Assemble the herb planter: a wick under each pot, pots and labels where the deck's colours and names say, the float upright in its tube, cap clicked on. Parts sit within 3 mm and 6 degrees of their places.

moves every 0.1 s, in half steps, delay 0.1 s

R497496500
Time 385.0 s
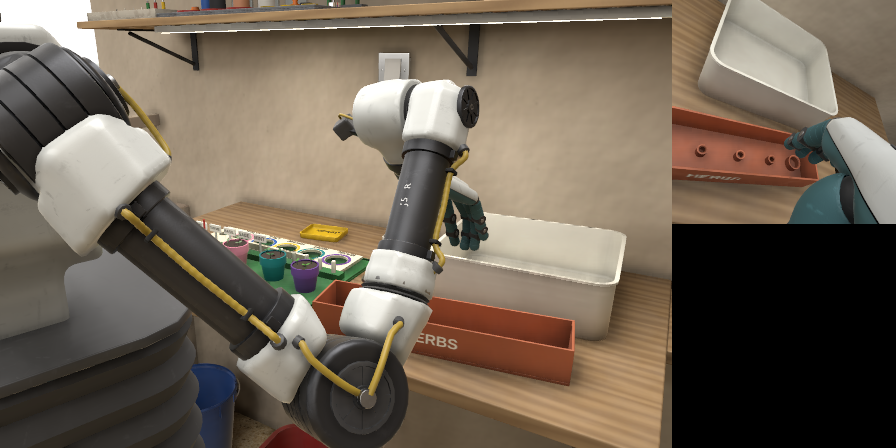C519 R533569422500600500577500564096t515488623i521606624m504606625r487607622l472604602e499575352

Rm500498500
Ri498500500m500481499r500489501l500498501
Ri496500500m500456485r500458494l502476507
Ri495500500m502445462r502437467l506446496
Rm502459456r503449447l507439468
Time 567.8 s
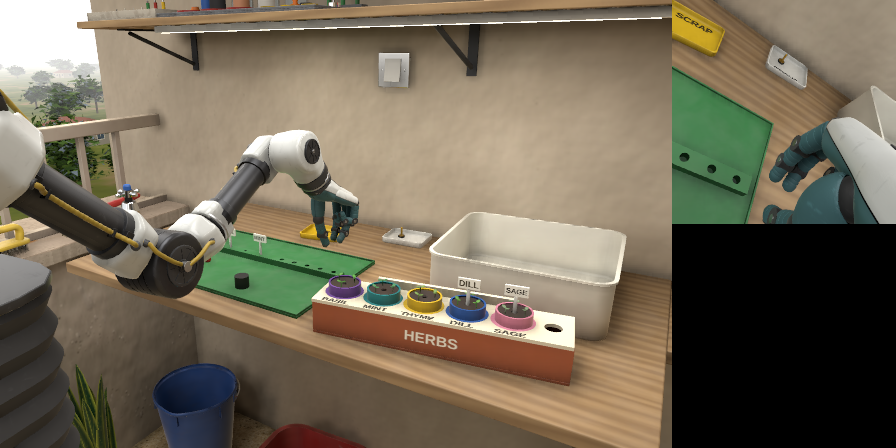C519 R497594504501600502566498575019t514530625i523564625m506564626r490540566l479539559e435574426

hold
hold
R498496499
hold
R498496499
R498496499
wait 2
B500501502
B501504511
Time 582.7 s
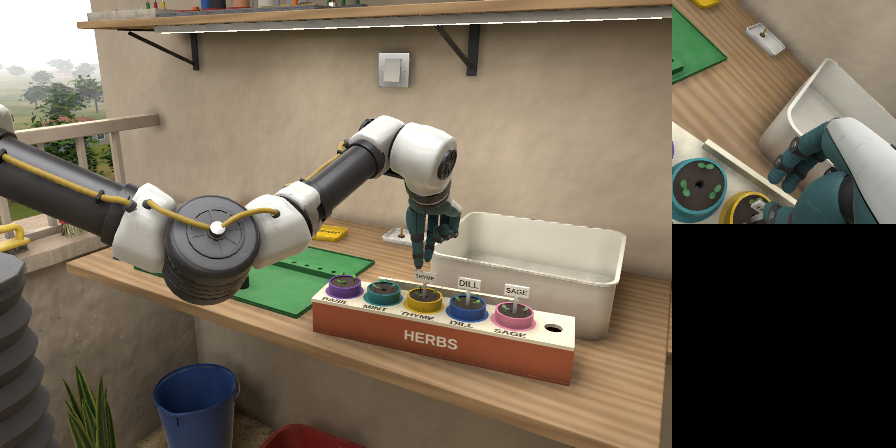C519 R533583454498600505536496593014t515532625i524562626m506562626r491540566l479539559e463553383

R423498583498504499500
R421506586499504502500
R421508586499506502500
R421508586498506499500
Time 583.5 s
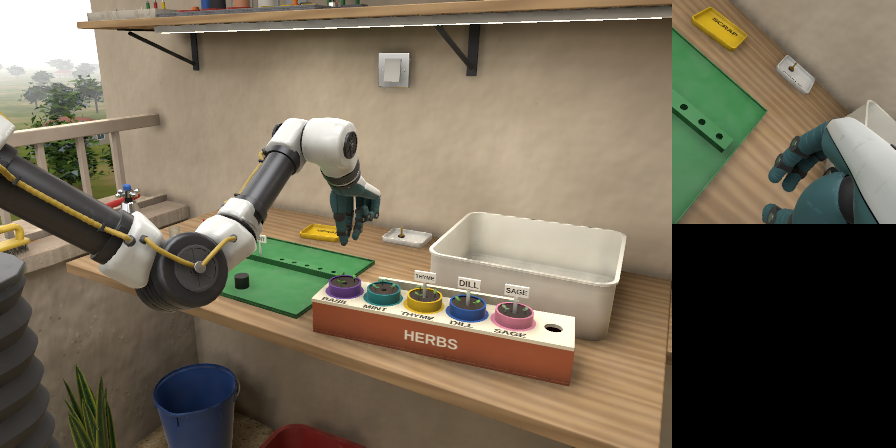C519 R503586487499600502543498590018t515530625i524563626m506564626r491540566l479539559e447570408

R421510586498508499500
R421510583498508499500
R421510583500506500500
R421510583500506500500
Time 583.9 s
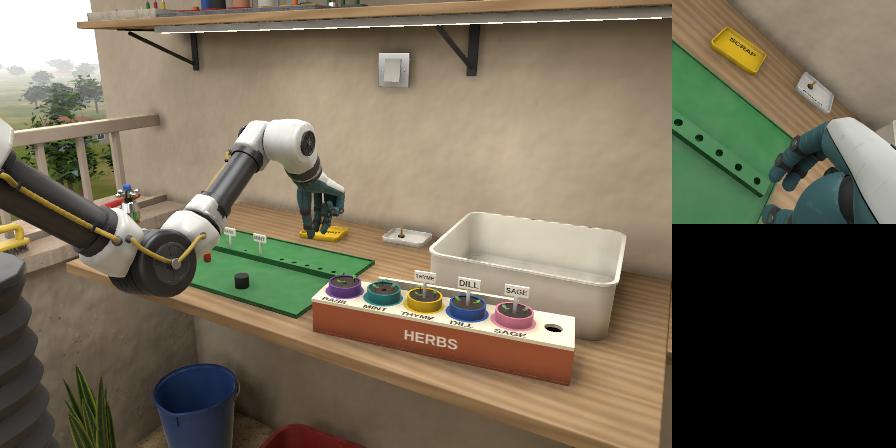C519 R487589505500600501548499588019t515530625i524563626m506564626r491540566l479539559e432574425

R422510585498506499500
R421510586498506499500
R422510585498506499500
R422512582
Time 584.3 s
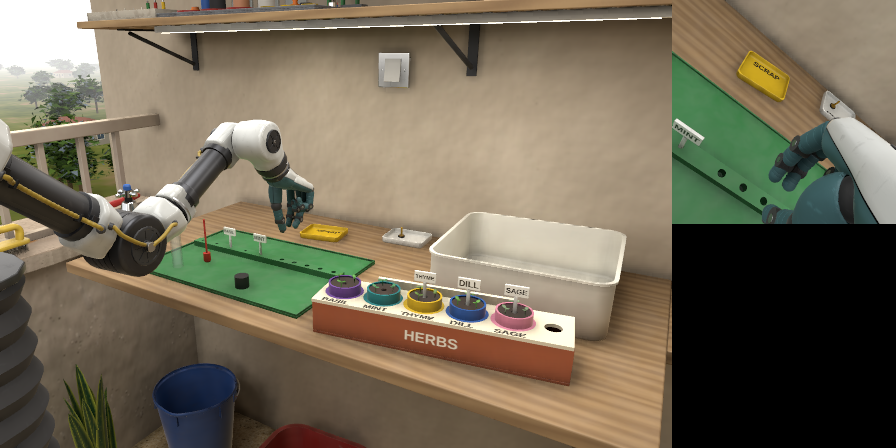C519 R472592522500600500551500586019t515530625i524563626m506564626r491540566l479539559e418571439

R425516577500504500500
R435520567500504500500
R452520549
R471520531501502498500
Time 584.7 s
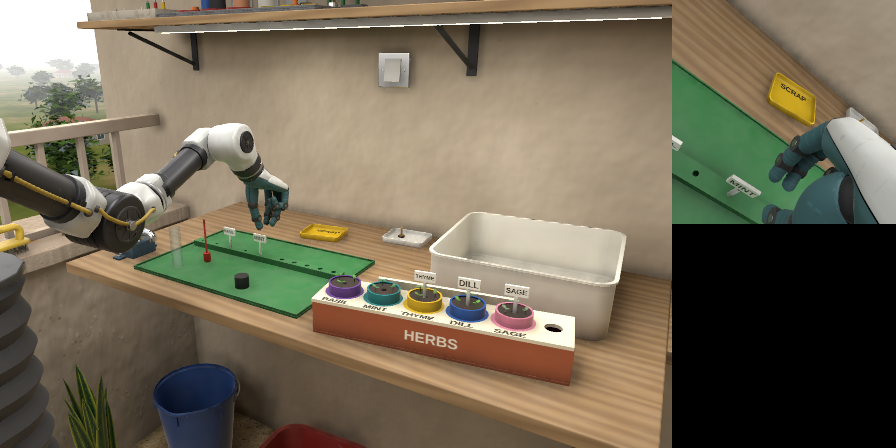C519 R458596537499600499554501584019t515530625i524563626m506564626r491540566l479539559e407565449

R485516514
R493506503
hold
hold
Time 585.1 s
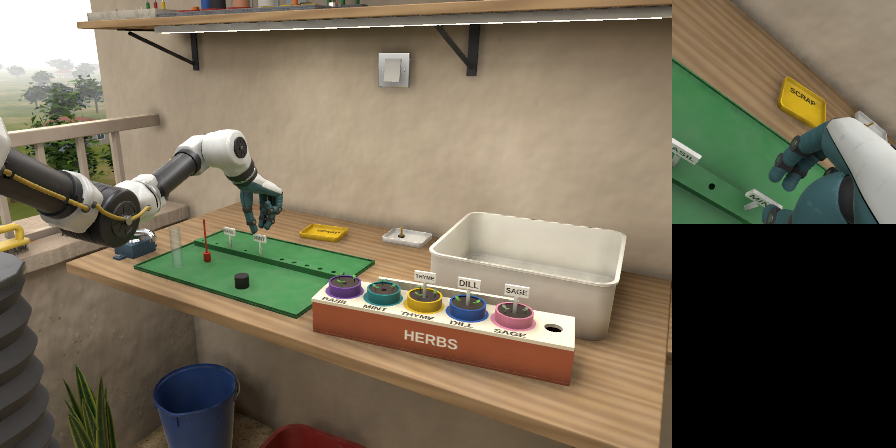C519 R455599540500600500554500584019t515530625i524563626m506564626r491540566l479539559e405563451

R497512500
R497524500
R498528499
R498520499500498500500t500506500i500494500m500494500
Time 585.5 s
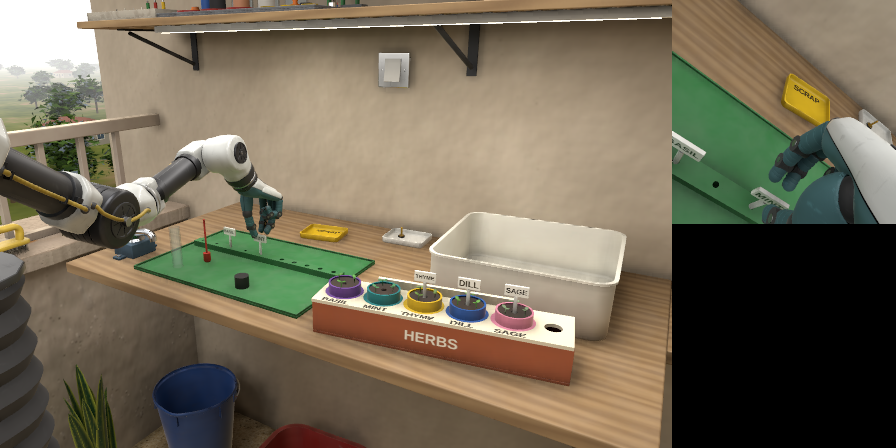C519 R455602541500600500554500584019t515530625i524563626m506564626r491540566l479539559e405564450

R497512498
R497504498t500506500i500494500m500494500
Rt500506500i500494500m500494500
Rt500505500i500494500m500494500
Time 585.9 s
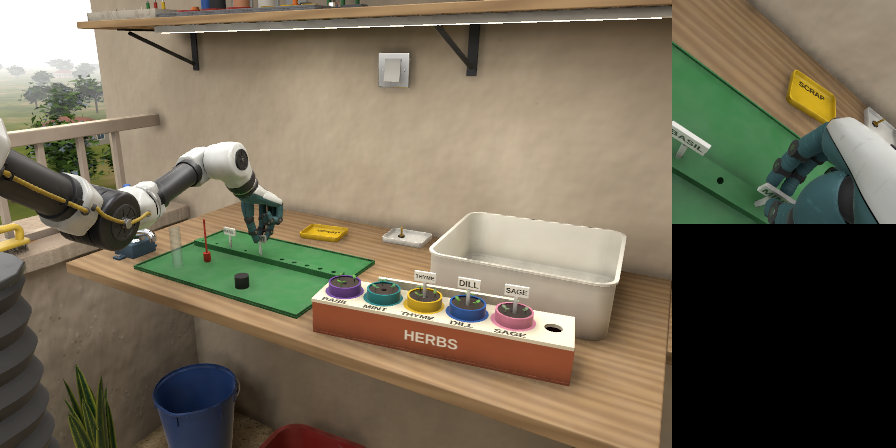C519 R455605540500600500553500585006t515536625i524557626m506557626r491540566l479539559e405564450

Rt500505500i500494500m500494500
Rt500503499i499498499m500498499
Rt501508497i499497498m500498498r499500499l500500499
Rt501511496i498496497m499497497r500500497l500500497
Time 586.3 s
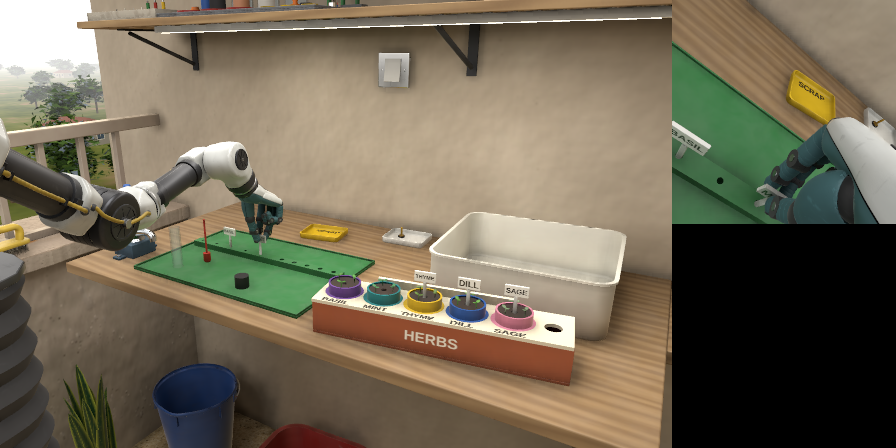C519 R455605540500600500553500585001t515537625i524553626m506554626r491540566l479539559e405564450

Ri500499498
Rr500500497
R498494499t501509497i499496498m500496498r500500497l501501498
R498486499t501508497l501501498
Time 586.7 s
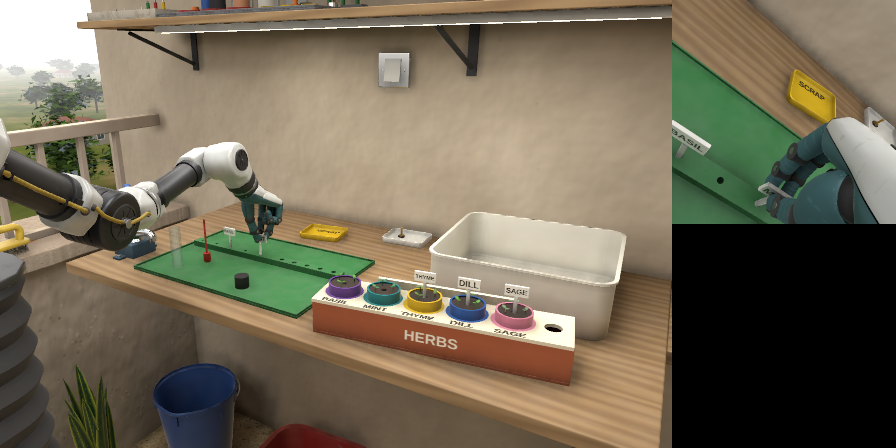C519 R455605540500600500553500585000t515539624i524555626m506554625r490540562l479539556e405564450

R497478500r500500497l501501498
R496472499r500500497l500500498
R497468498
R507460487r500501498l500500498
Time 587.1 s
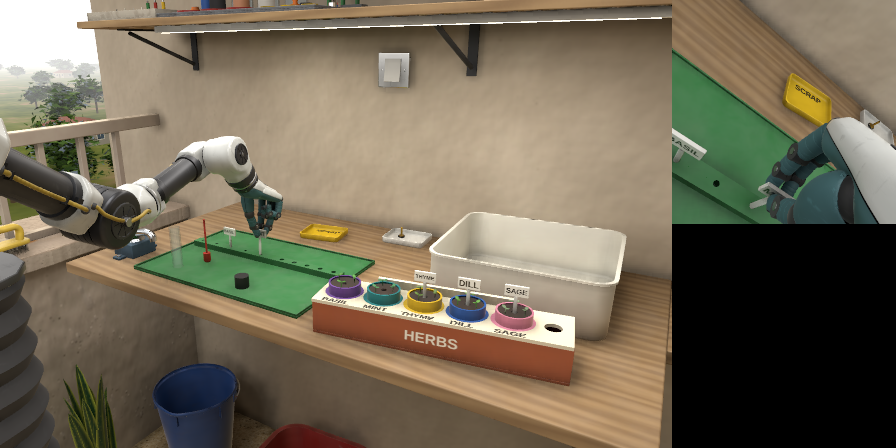C519 R455602540500600500553500585000t515539624i524554626m506554625r491540559l479540554e405564450

R519452474
R538454446500498500500
R554460425r499501499l500501499
R566468412500496500500
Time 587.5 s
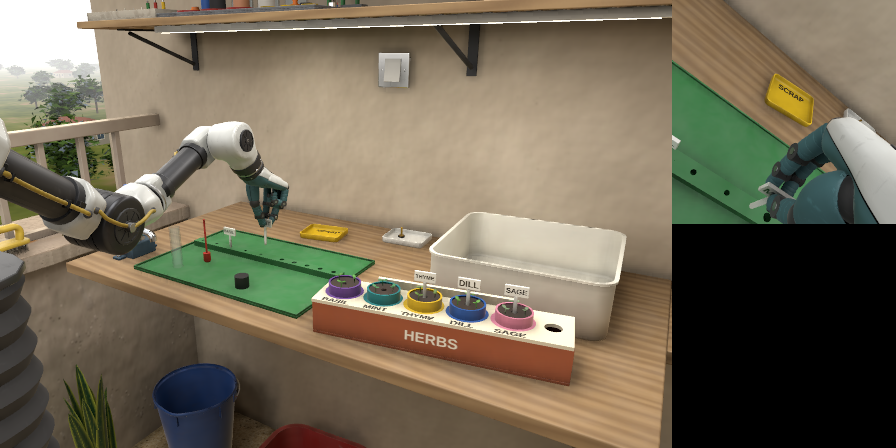C519 R461593533500600500553500585000t515539624i524554626m506554625r491541557l479540552e407566448

R568472408499494502500
R568476408499494502500r500501499l500501499
R568476408500494500500
R566478407500494500500
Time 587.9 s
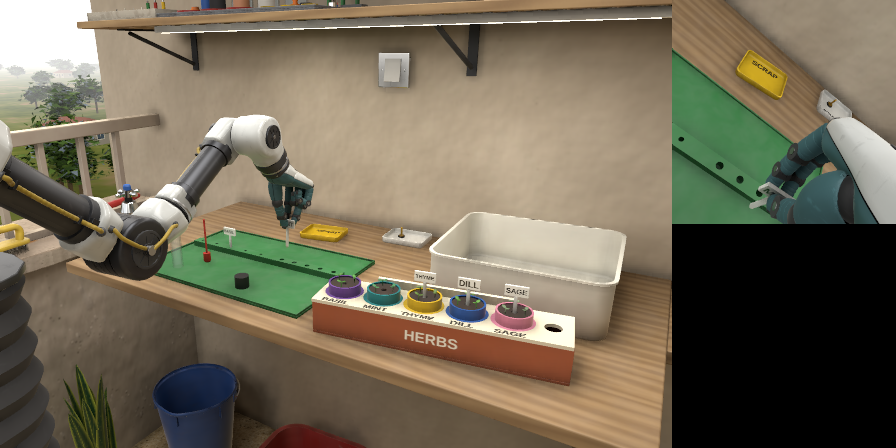C519 R475589515500600500550500587000t515539624i524554626m506554625r490542556l478542551e418572438

R567478406497494500500
R569478407499494502500
R569478407500494500500
R569478407500494500500
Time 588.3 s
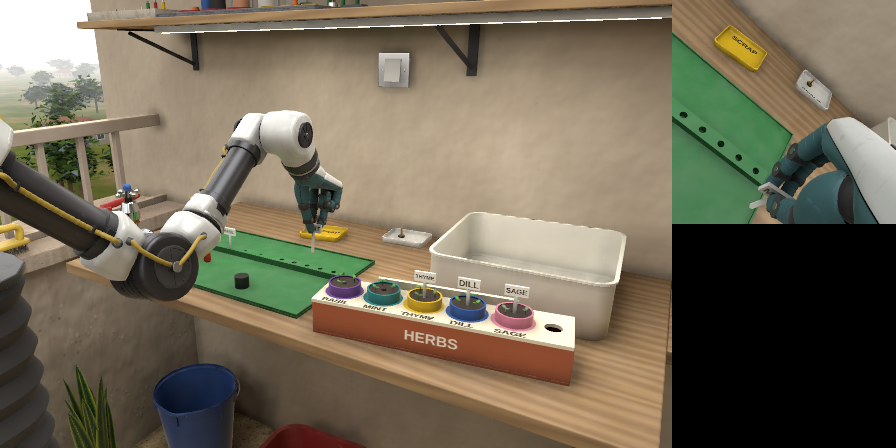C519 R490585496499600500546501589000t515539624i524554626m506554625r490542556l478542551e434575423

R568478408
R568478408499496502500
R566478407499494502500
R568480408500494500500
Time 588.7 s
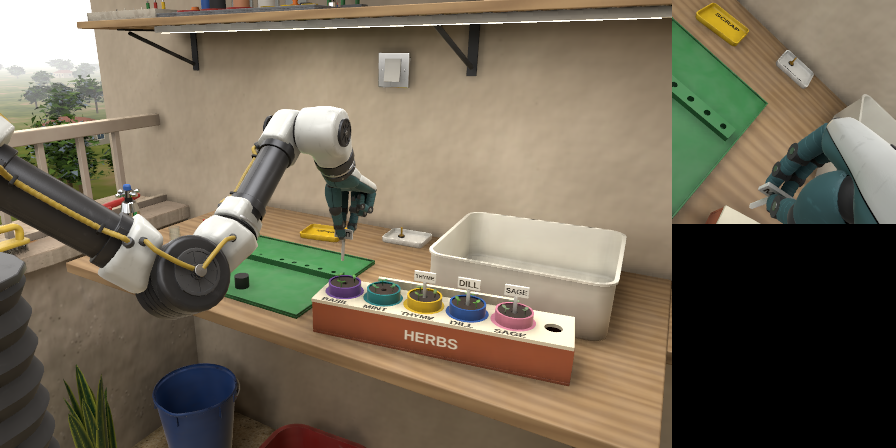C519 R504581477499600499543501590000t515539624i524554626m506554625r490542556l478542551e449570403

R566486412
R555496424500498500500
R542506441
R522516466
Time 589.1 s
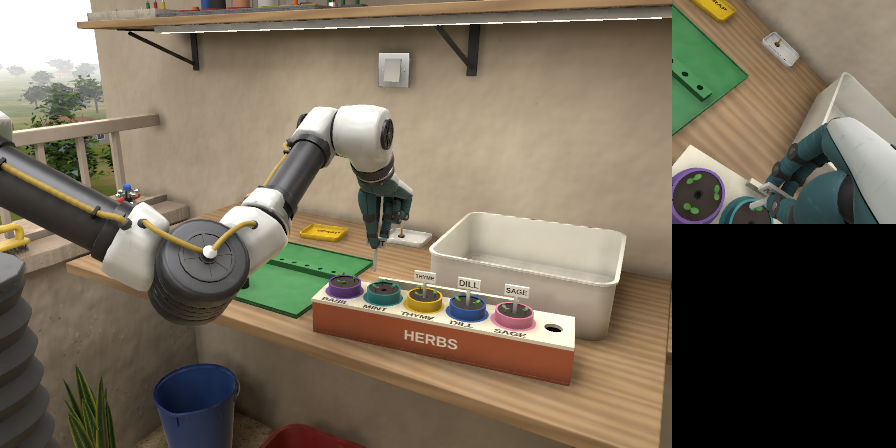C519 R517580461499600499540501591000t515539624i524554626m506554625r490542556l478542551e460560383

R508522486
R500516497
R497506500
hold
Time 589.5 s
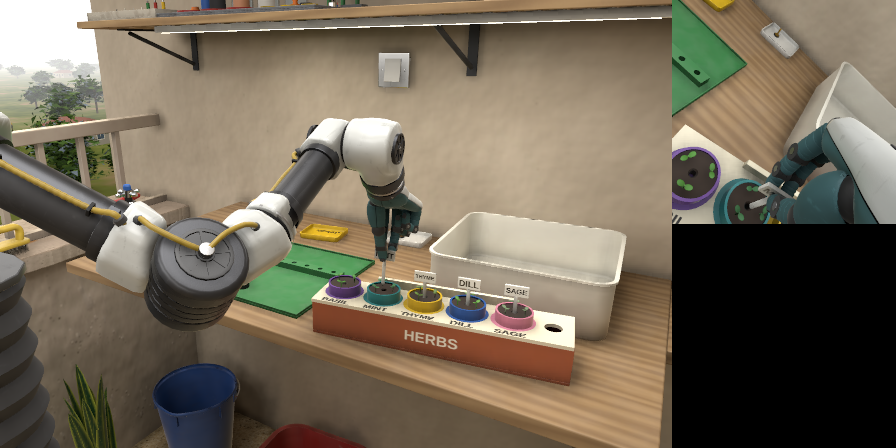C519 R520584458499600499540501592000t515539624i524554626m506554625r490542556l478542551e460558378

hold
hold
R496500499502500497500
R496502499503500495500
R494506498505500493500
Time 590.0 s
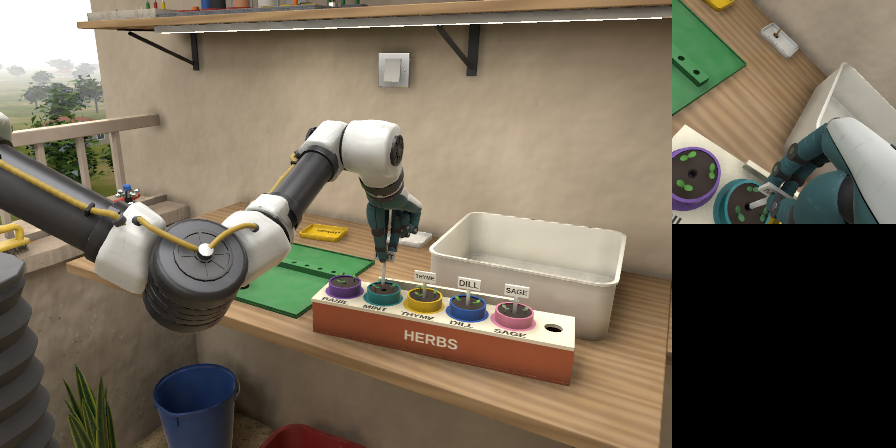C519 R519584458500600500540500591000t515539624i524554626m506554625r490542556l478542551e460558378

R496508499505500493500
R496514499
R497516500
R497520500
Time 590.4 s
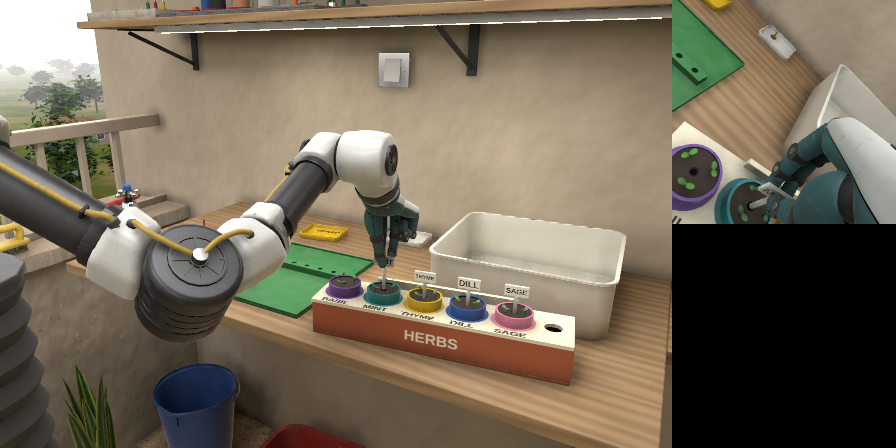C519 R519587458503600502540497591000t515539624i524554626m506554625r490542556l478542551e460559374

R498518499
R497510498
R497502500
hold
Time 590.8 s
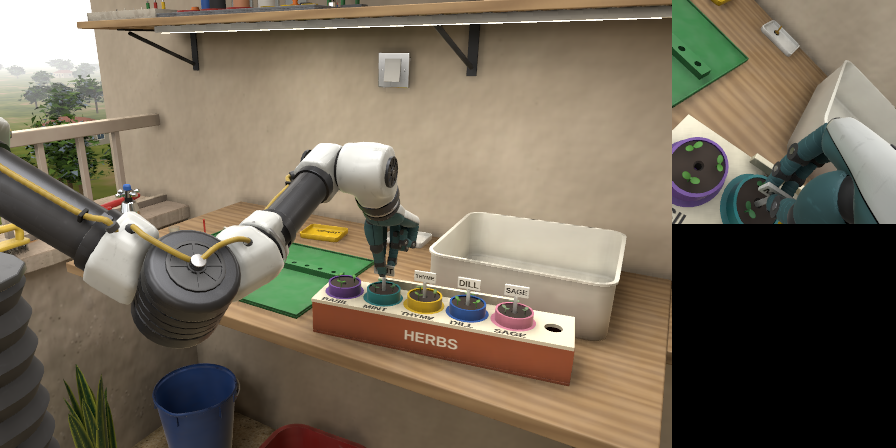C519 R519591457503600502540497591000t515539624i524554626m506554625r490542556l478542551e459560374

R497496500
hold
Rt501506498l500499501
Rt500504499i500497499m500497499r500500501
Rr500500502l501499502
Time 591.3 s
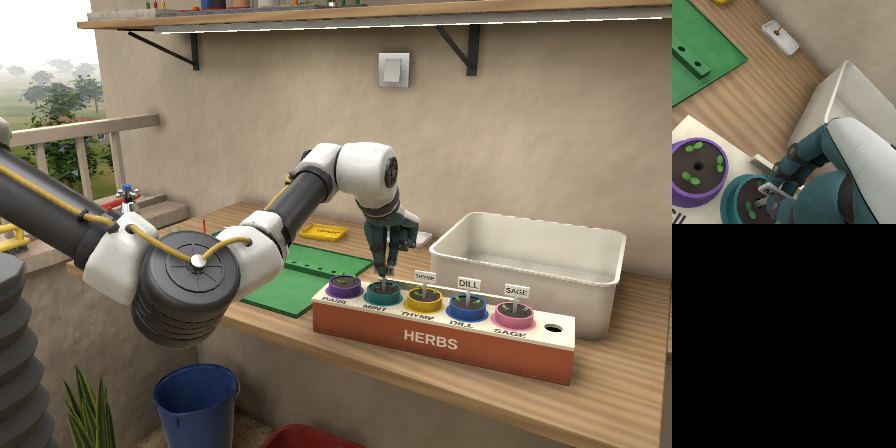C519 R519591458503600502540497591000t515539624i524554625m506554625r490542556l478542551e458560374

Rt500503499m500498499r500499503l501499502
Ri499498499r500499503l501499503
Rr500499503
Rt500502500i500499500m500499500r500500501l500500501
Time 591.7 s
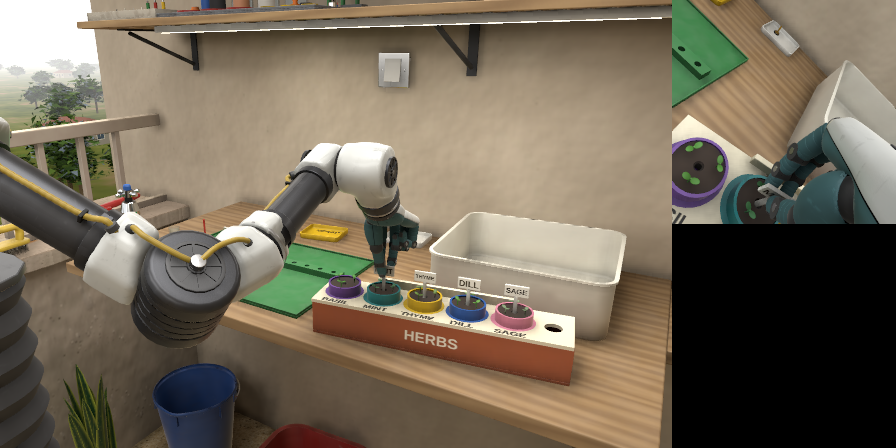C519 R519591458503600502540497591001t515538624i524554625m506554625r490541560l479540554e458560374

Rt500501500i501500500m500500501r500500498l500500498
Rt500498500i500502500m500502500r500500498l500500498
Rt500496500i500504500m500504500r500501498l500501499
Rt500494500i500507500m500507499r500500501l500500501
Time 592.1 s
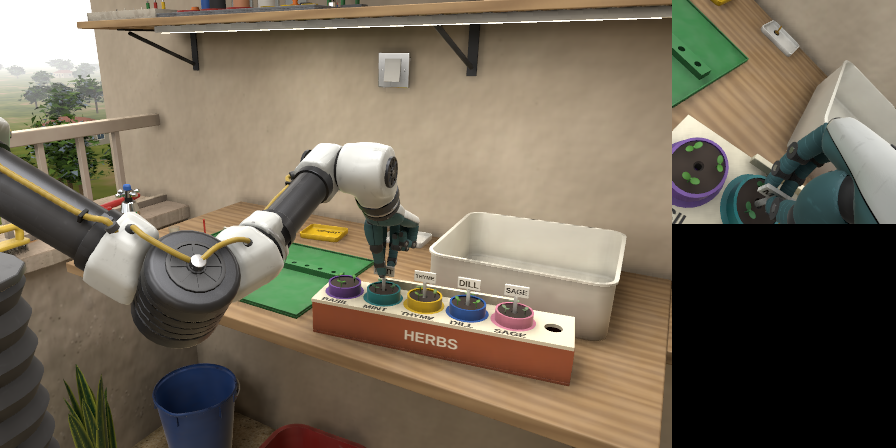C519 R519591458503600502540497591004t515537625i524555625m506556626r490541559l478540553e458560374

Rt500496500l500500503
Ri500503500m500503500l500500503
Rr500500502l500500503
hold
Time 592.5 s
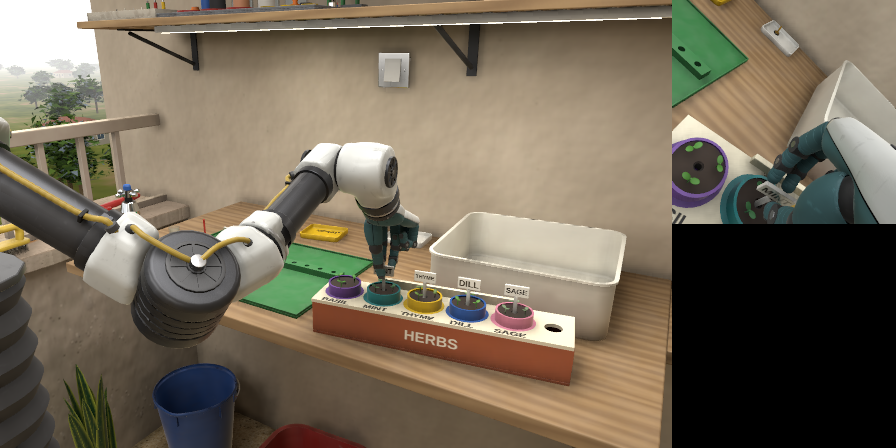C519 R519591458503600502540497591014t515532625i524561625m506562625r490541560l478540556e458560374

Rr500500502l500500502
Rr500500502
hold
Rr500500502
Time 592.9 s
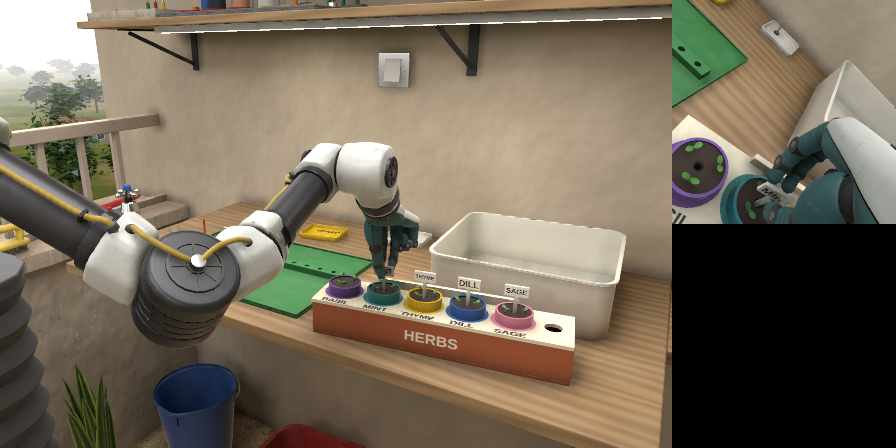C519 R519591458503600502540497591014t515532625i524561625m506562626r490541562l478540558e458560374

R497494500r500500502l501499501
R497478500
R495460504r500500502
R485456514r500499501l500499501
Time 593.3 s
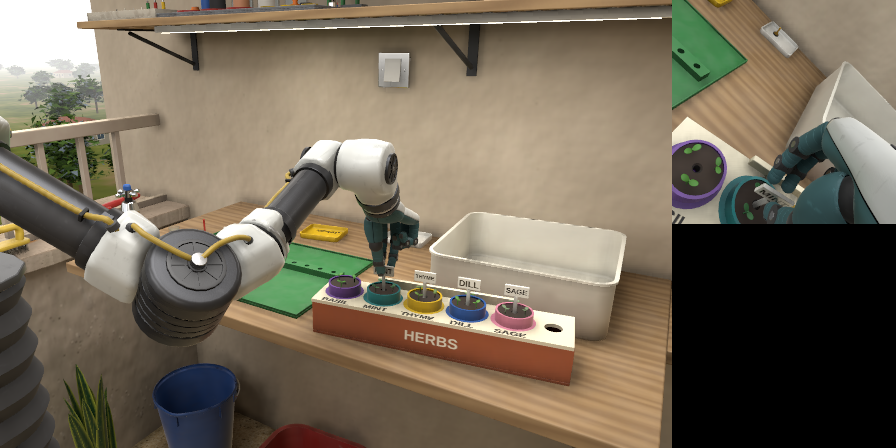C519 R519588458503600502540497591014t515532625i524561625m506562626r490541565l479540559e459560374

R472468532500502500500r500499501
R455488559500504500500
R441506579499504502500t500497500i499503500m500502500
R433518590499504502500
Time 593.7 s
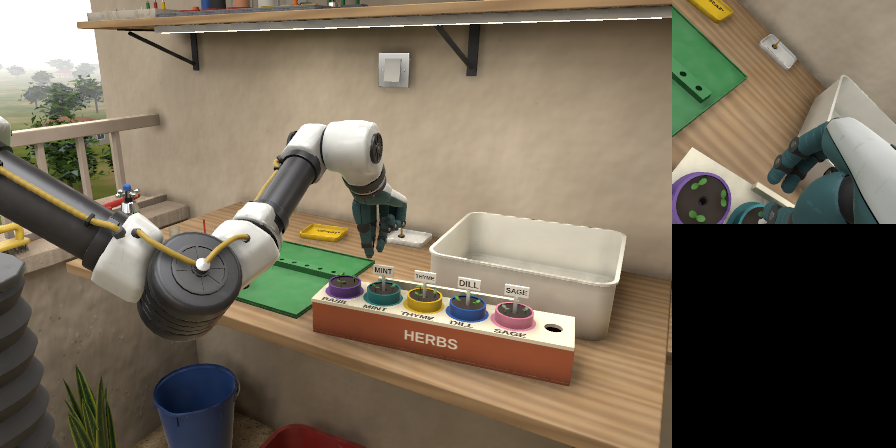C519 R513584466503600502542497591014t515532625i524561625m506562626r490540566l478539560e458563381

R433524590497506500500t500498500i500502500
R433526587498506499500
R433526587500506500500
R441522576
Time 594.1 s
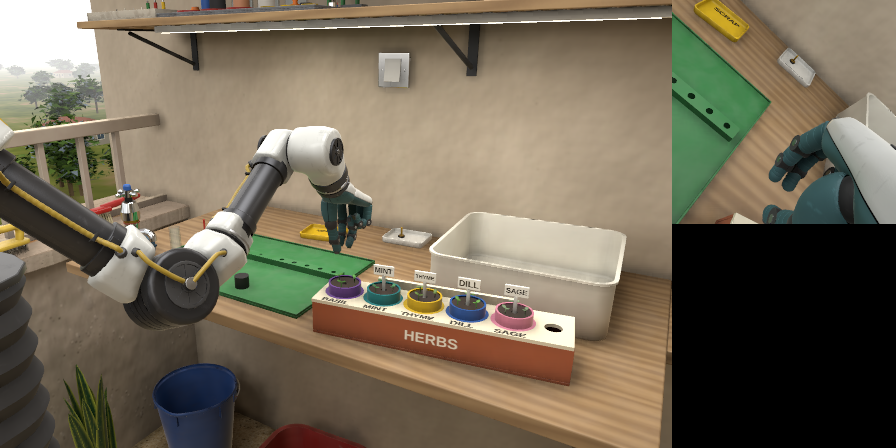C519 R500589484503600501545498589019t515530625i524564625m507564626r490540566l478539560e445574403

R451518566500502500500
R465512546500502500500
R475508531
R487500515
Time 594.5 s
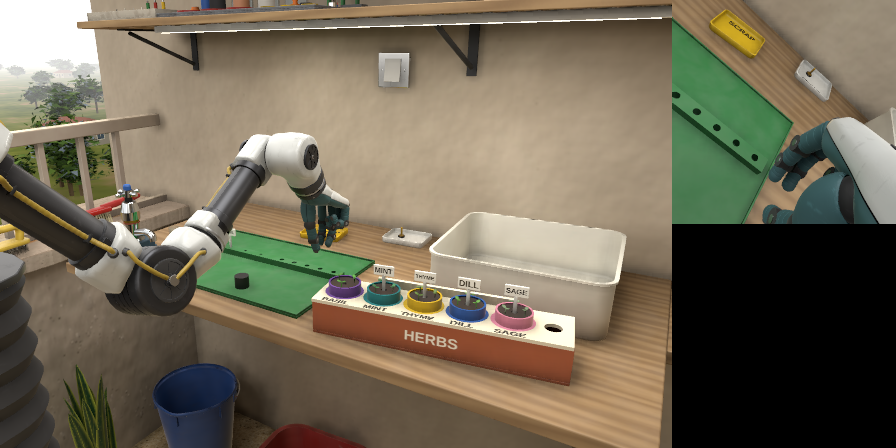C519 R491594496502600501547498588019t515530625i524564625m507564626r490540566l478539560e434578417

R493498503
hold
hold
hold
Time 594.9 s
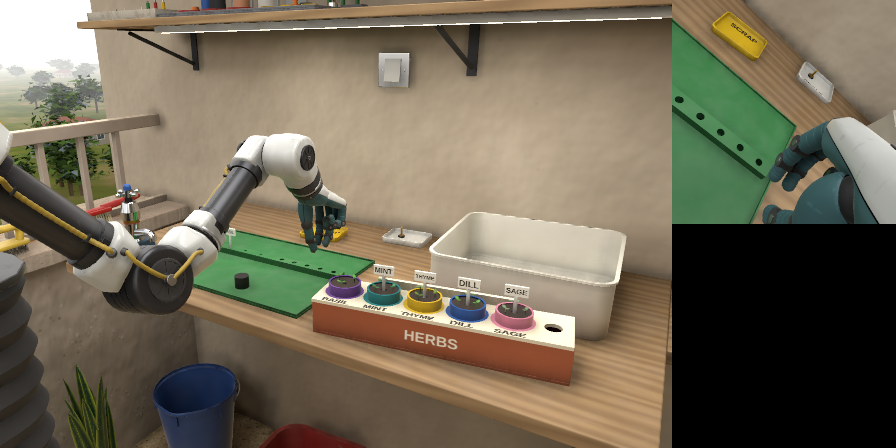C519 R490594497502600501547498588019t515530625i524564625m507564626r490540566l478539560e432578419

B500504500
B502516500
B503532500
B504545500
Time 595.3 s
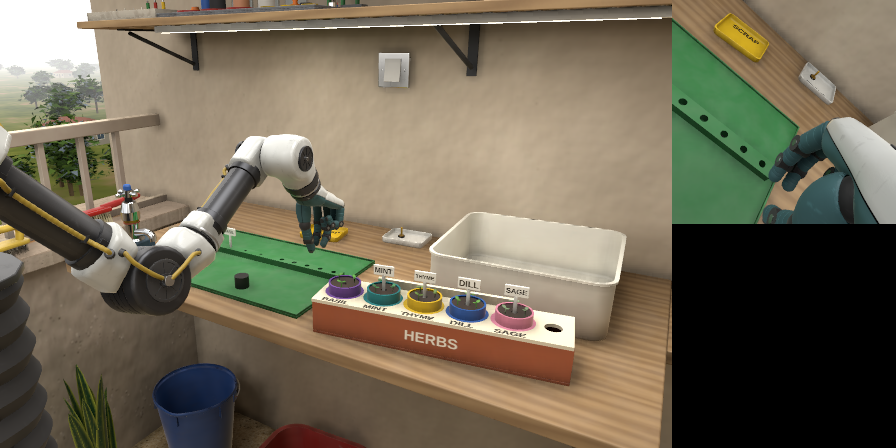C519 R488594499501600501547498588019t515530625i524564625m507564626r490540566l478539560e430578420

B505552500
B505550500
B504542500
B503527500
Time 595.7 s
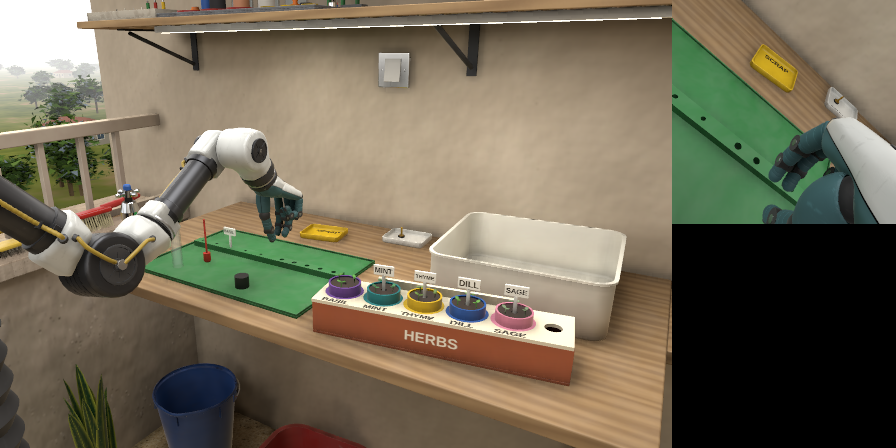C519 R466593512503600501547498588019t515530625i524564625m507564626r490540566l478539560e412578432

hold
hold
hold
hold
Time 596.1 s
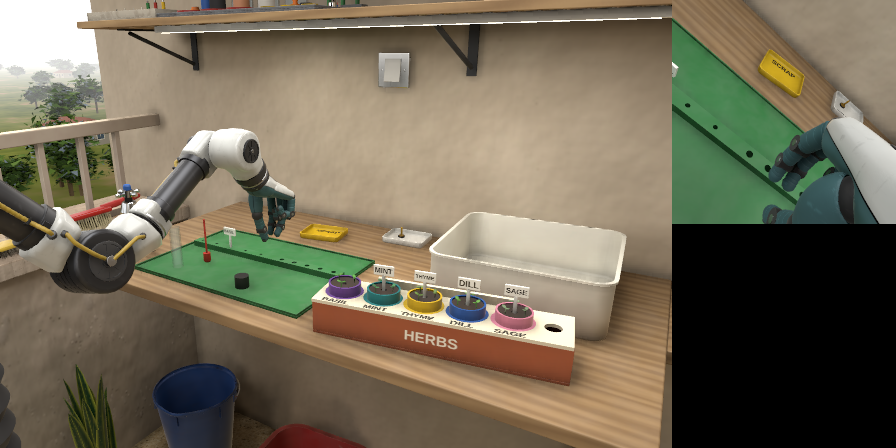C519 R465594513502600501547498588019t515530625i524564625m507564626r490540566l478539560e407578434

hold
hold
hold
hold
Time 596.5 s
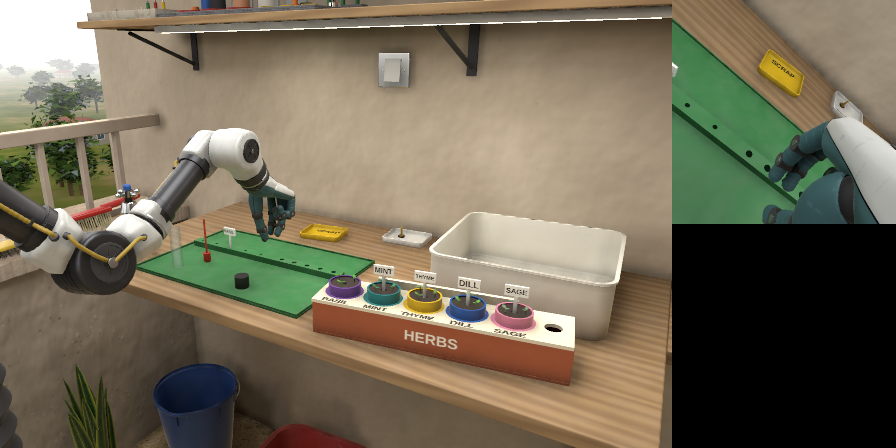C519 R464594514502600501547498588019t515530625i524564625m507564626r490540566l478539560e407578435

R502498497
hold
hold
R483496517
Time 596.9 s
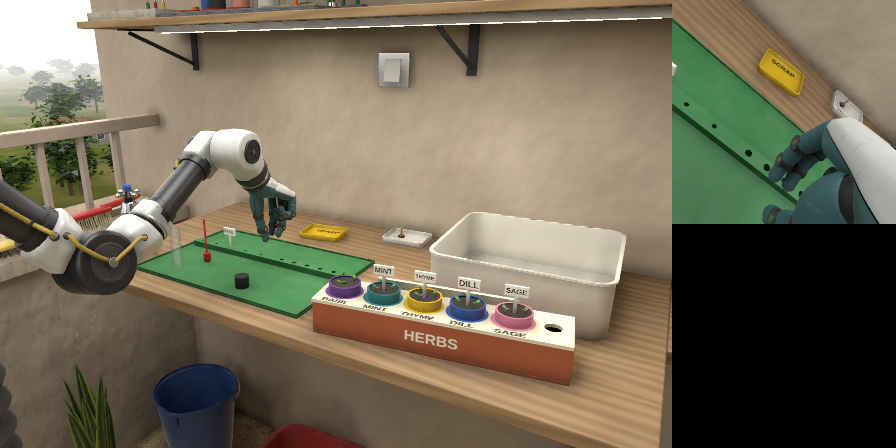C519 R465594513502600501547498588019t515530625i524564625m507564626r490540566l478539560e407578435

R469496537500502500500
R453496559
R441498576500504500500
R433498587500506500500
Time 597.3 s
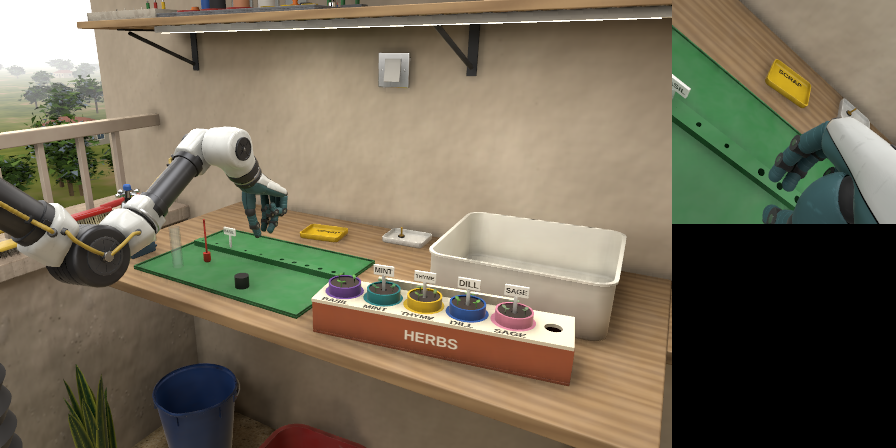C519 R458594522502600501548498588019t515530625i524564625m507564626r490540566l478539560e402577441

R432496592499506502500
R431496593499506502500
R432498589500506500500
R440506577500504500500
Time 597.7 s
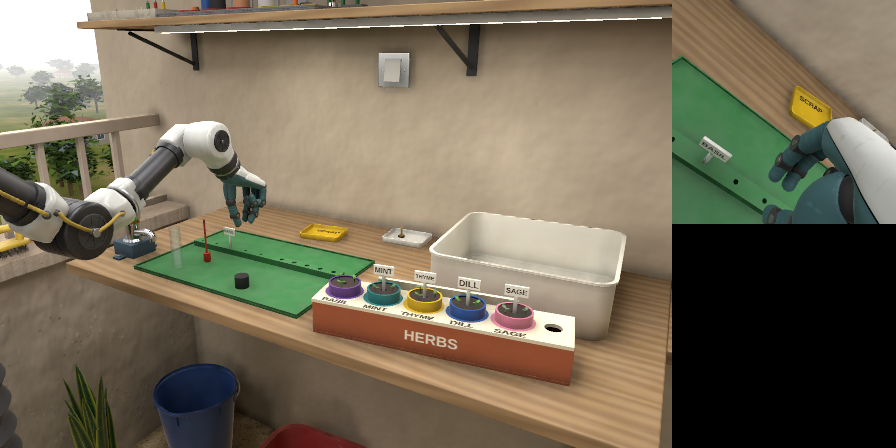C519 R445594541500600500552500586019t515530625i524564625m507564626r490540566l478539560e390571456

R449512564
R465516542500502500500
R479518522
R491512509
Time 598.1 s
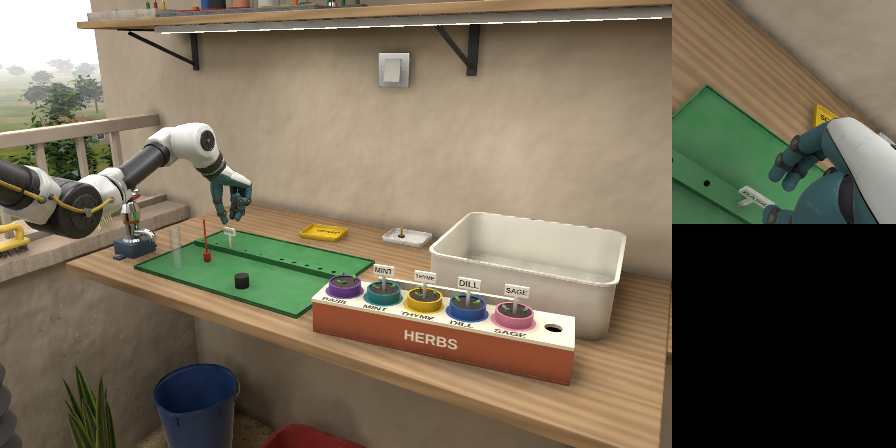C519 R436597552500600499553500585019t515530625i524564625m507564626r490540566l478539560e384565465

hold
hold
hold
R497510498
R497522498
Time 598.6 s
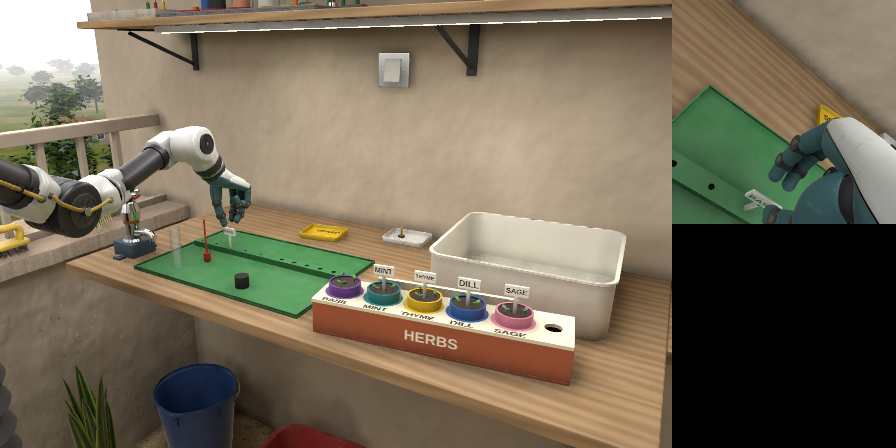C519 R436599553500600500554500584019t515530625i524564625m507564626r490540566l478539560e383564465

R497528498
R498520499t500506500i500495500m500494500
R498512499
R497504500t500506500i500494500m500494500
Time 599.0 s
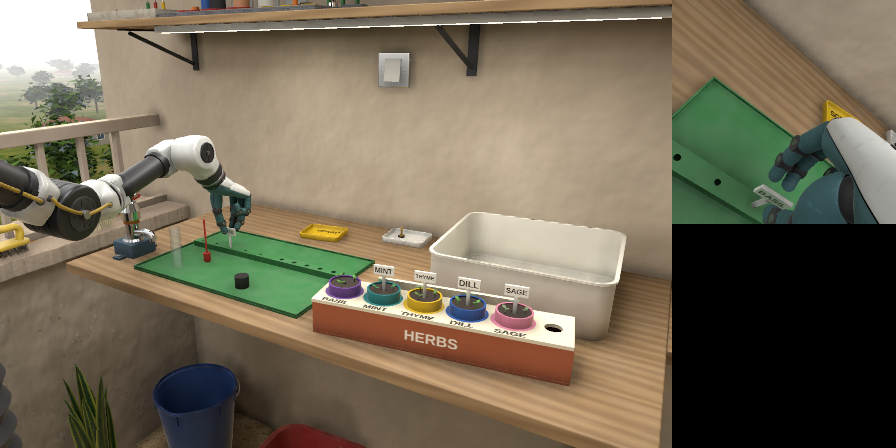C519 R436604553500600500553500585017t515531625i524563626m507563626r490540566l478539560e383565464

Rt500505500i500494500m500494500
Rt500505500i500494500m500494500
Rt500505500i500494500m500494500
Rt500502499i499498499m500498499
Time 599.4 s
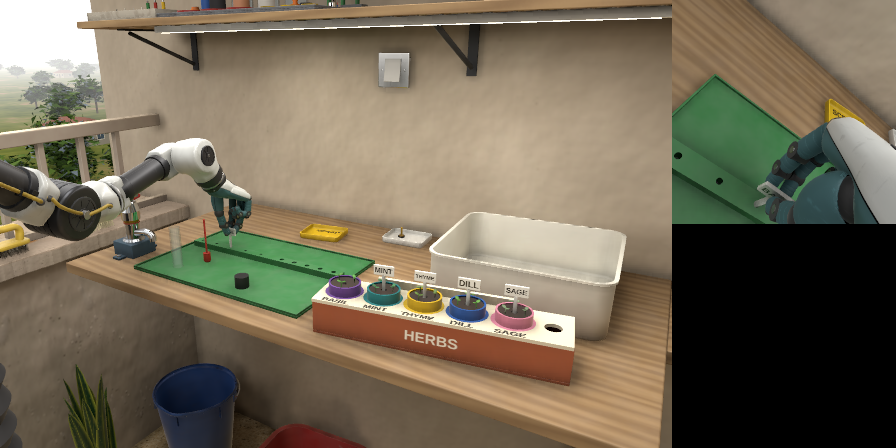C519 R436605553500600500554500584002t515537625i524555626m507554626r490540566l478539560e383565464

R497496498t501507497i499497498m499497497r500500499l501501499
Rt501511496i499497498m499496497r500500497l501500497
Rl501500497
R498490499t501509497i499496499r500500497l501500497
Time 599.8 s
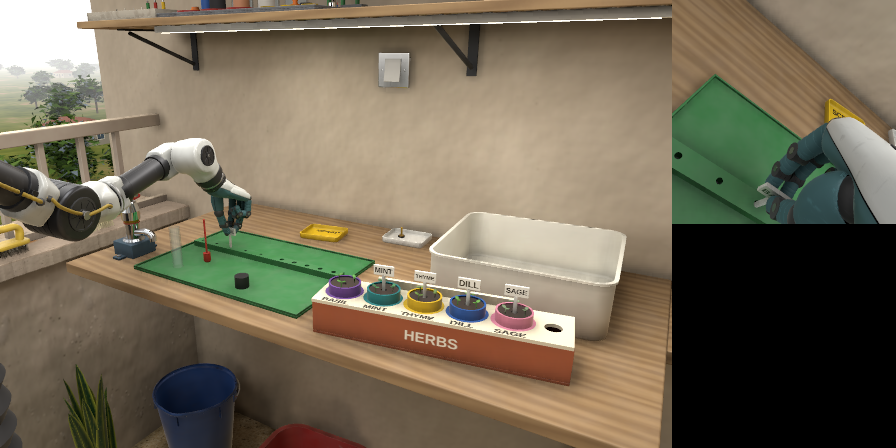C519 R436605553500600500554500584000t515538624i524554625m506553625r490540565l479539559e383566464

R498482499r500500497l501500497
R498472499
R497468498r500500497l500500498
R501462491
